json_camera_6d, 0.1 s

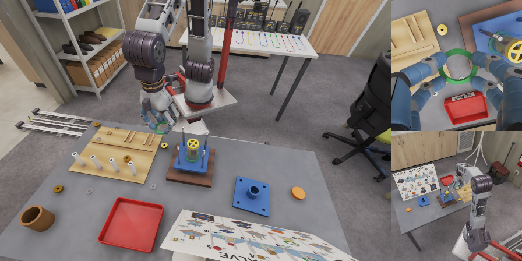R -116 -21 600, 1 67 74, 91 29 -28, 30, tips 19 -20 146, 18 26 147, -18 27 146, -18 -24 146. Base. Camera 1422, 4 -68 -73
{"arm": {"position": [-0.116, -0.021, 0.600], "rotation": [0.404, -0.682, 0.609, 0.914, 0.291, -0.281], "gripper": 0.030, "thumb": [0.019, -0.020, 0.146], "index": [0.018, 0.026, 0.147], "middle": [-0.018, 0.027, 0.146], "ring": [-0.018, -0.024, 0.146]}, "base": [0.000, 0.000, 0.000]}

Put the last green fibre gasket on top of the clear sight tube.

{"arm": {"position": [-0.054, -0.009, 0.577], "rotation": [0.287, -0.704, 0.649, 0.958, 0.219, -0.187], "gripper": 0.015, "thumb": [0.019, -0.010, 0.143], "index": [0.018, 0.011, 0.142], "middle": [-0.018, 0.017, 0.144], "ring": [-0.018, -0.010, 0.142]}, "base": [0.000, 0.000, 0.000]}
